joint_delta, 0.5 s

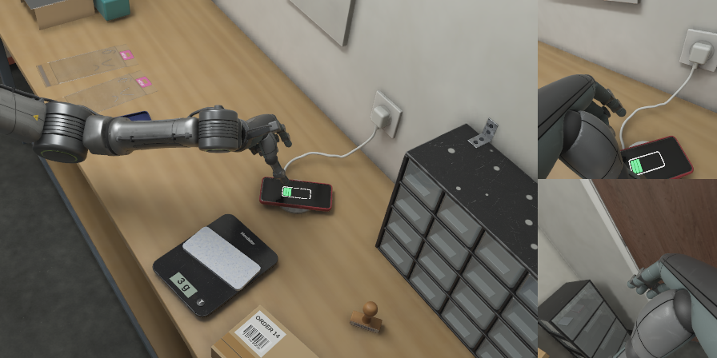R joints -6 66 97 88 -15 46, 618 -577 222, 58 68 -45, 79 -61 9, 114, tips 18 -13 147, 25 124 148, 5 125 149, -15 125 145, -33 123 122. L joints 35 27 75 -14 -85 104, 793 550 125, 53 4 -85, 9 -100 0, 65, tips 18 1 148, 18 -113 149, 8 -52 88, -12 -48 79, -25 -47 71. Torso joints 862. Camera 861 -404 1123, -7 66 -74, 98 17 7

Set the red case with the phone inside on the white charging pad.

R501499500498499501500 L492515562518447484500t500500500i500500500m500500500r500500500l500500500
